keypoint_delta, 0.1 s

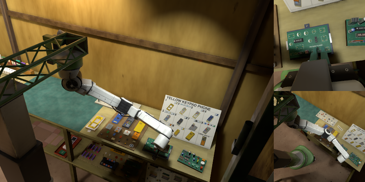R 253 1176 1003, 19 86 47, 92 0 -39, 14. Base. Camera 2084, 4 57 82, 100 -7 0

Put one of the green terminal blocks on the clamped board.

R499509500506499499498499502 B500500500
